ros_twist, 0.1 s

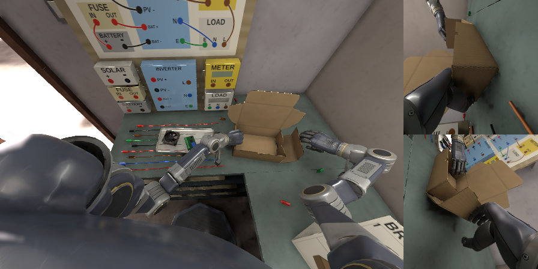R 605 -339 76, 48 21 -85, 19 92 34, 44, tips 15 17 124, 21 76 125, 4 76 125, -12 77 122, -27 79 109. L 554 -2 26, 70 7 -71, -26 95 -17, 3, tips 10 -36 122, 21 -53 123, 4 -57 123, -13 -59 122, -28 -62 109. Base. Head 20 55. Camera 97 25 665, 53 20 -82, 35 -94 0

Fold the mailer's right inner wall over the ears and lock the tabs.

right_twist: {linear: {x: -0.016, y: 0.145, z: 0.044}, angular: {x: 0.53, y: -0.10, z: 0.42}}
right_gripper: {position: 0.045}
right_thumb: {thumb_x: 0.000, thumb_y: 0.000, thumb_z: 0.000}
right_index: {index_x: 0.000, index_y: 0.000, index_z: 0.000}
right_middle: {middle_x: 0.000, middle_y: 0.000, middle_z: 0.000}
right_ring: {ring_x: 0.000, ring_y: 0.000, ring_z: 0.000}
right_little: {little_x: 0.000, little_y: 0.000, little_z: 0.000}
left_twist: {linear: {x: 0.000, y: 0.000, z: 0.000}, angular: {x: 0.00, y: 0.00, z: 0.00}}
left_gripper: {position: 0.000}
left_thumb: {thumb_x: 0.000, thumb_y: 0.000, thumb_z: 0.000}
left_index: {index_x: 0.000, index_y: 0.000, index_z: 0.000}
left_middle: {middle_x: 0.000, middle_y: 0.000, middle_z: 0.000}
left_ring: {ring_x: 0.000, ring_y: 0.000, ring_z: 0.000}
left_little: {little_x: 0.000, little_y: 0.000, little_z: 0.000}
cmd_vel: {linear: {x: 0.000, y: 0.000}, angular: {z: 0.00}}
head: {pan: 0.00, tilt: 0.00}
